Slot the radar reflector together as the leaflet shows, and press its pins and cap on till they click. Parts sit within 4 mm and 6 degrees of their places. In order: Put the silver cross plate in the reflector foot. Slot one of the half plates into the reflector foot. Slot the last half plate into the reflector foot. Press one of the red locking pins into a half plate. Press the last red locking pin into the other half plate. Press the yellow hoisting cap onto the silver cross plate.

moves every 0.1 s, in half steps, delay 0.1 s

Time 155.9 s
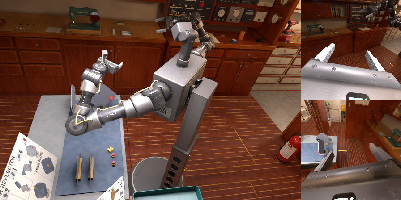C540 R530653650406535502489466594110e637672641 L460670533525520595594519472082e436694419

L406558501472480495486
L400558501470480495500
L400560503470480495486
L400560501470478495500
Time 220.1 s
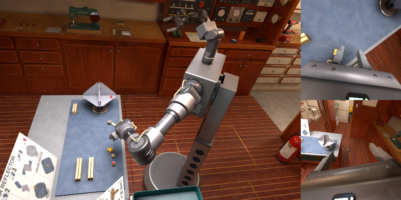C540 R549653660407535489477466591110e656673666 L472773467462584538556489582040e514688384

L517534388490478504500
L517532394490478504500
L515528404490482504500
L512520426492486504500
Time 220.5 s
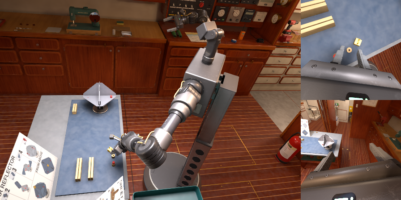C540 R549653660407535489477466591110e656673666 L475780444455586525543496590040e522681377

L510516450494490502500
L505508474
hold
hold
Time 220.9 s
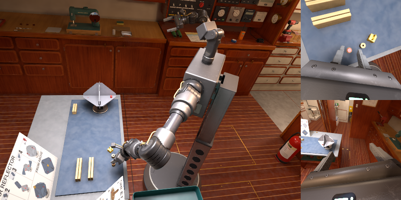C540 R549653660407535489477466591110e656673666 L477783433452586518536500593040e525678375

hold
hold
hold
L500500502
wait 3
L498510502
L494520502500500500492
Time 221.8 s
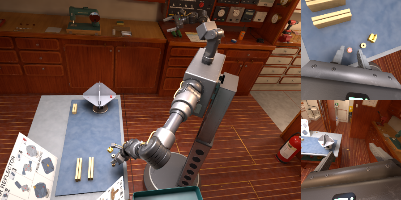C540 R549653660407535489477466591110e656673666 L477783433452586518536500593040e525678375

L492534502
L490540502500498500491
L492532504
L494520502
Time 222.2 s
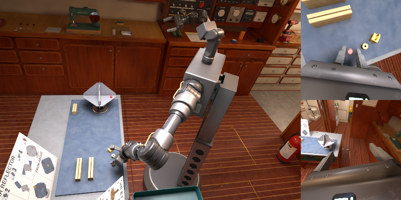C540 R549653660407535489477466591110e656673666 L476789433452586518536500593031e523683377

hold
hold
hold
L500500500500500500470
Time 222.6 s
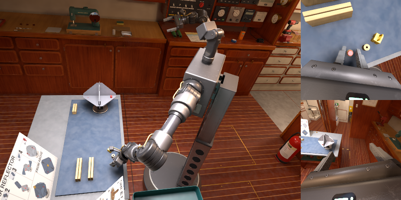C540 R549653660407535489477466591110e656673666 L475791434452586518535500594031e523685378

hold
hold
hold
hold
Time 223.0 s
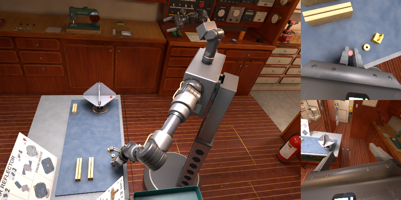C540 R549653660407535489477466591110e656673666 L475792434452586518535500594014e523685378

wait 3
L500494500
L500488500
L498476500
L498468504
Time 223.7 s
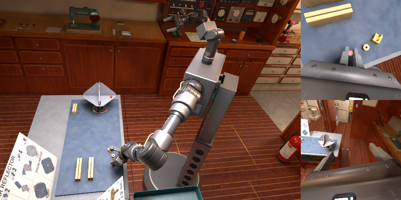C540 R549653660407535489477466591110e656673666 L475790434452586518536500593014e523685377

L490460514500502500500
L479458527500506500500
L462462549500508500500
L450468567500508500500
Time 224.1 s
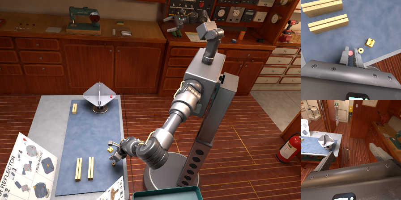C540 R549653660407535489477466591110e656673666 L472782437452586519538500593014e523681377

L440470580500510500500e455532535
L433472584500510500500
L433474586500510500500
L435474586500510498500
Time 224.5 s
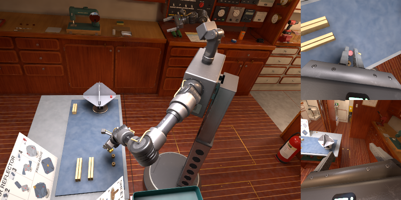C540 R549653660407535489477466591110e656673666 L459776454453585523544500590014e515687383

L435472588500512500500
L435470584500512500500
L435466584500514500500
L439460582500518500500
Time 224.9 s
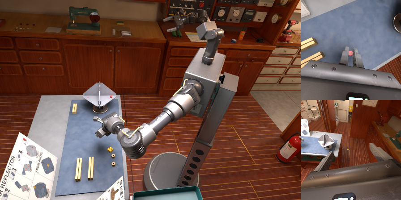C540 R549653660407535489477466591110e656672666 L446770472456586527552500586014e503693395

L444454580500520500500
L444448580500522500500
L446446578500524500500
L448448580500526502500
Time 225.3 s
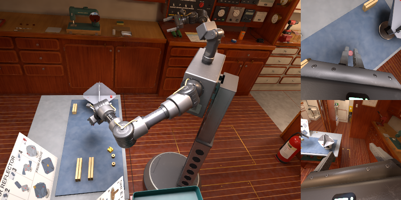C540 R549653660407535489477466591110e656672666 L434760488461586533564500577014e492694409

L453460587500528502500
L459472595500530500500
L467486601500532500500
L473496607500536500500
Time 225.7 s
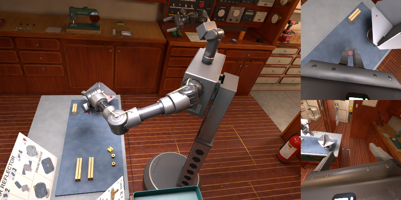C540 R549653660407535489477466591110e656673666 L425753506468586541578499562014e483691426

L475502611500536502500
L477502609500536502500
L477504609500536502500
L479506603500534500500e493460652
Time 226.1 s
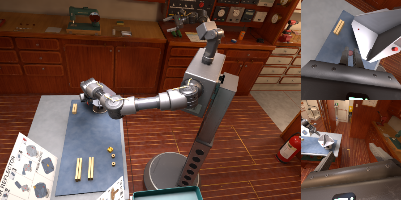C540 R549653660407535489477466591110e656672666 L420753529480586548592500539014e477689450

L483506586500528500500e504458646
L486502562500520502500e514470632
L489504548500514500500e532484635
L487498538500510502500e533494611
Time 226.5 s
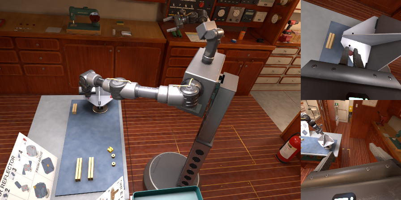C540 R549653661407535489477466591110e656672666 L417755546490585551598499521015e478682480

L487494528500510504500e526506571
L494496516500506502500e513506530
hold
L498502498500500500500
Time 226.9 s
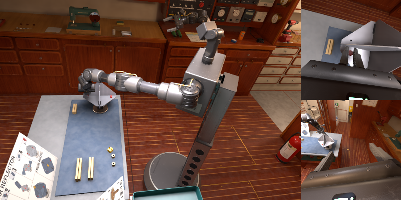C540 R549653661407535489477466591110e656672666 L415754551492585551599500515015e483681496

hold
hold
L502500500
hold
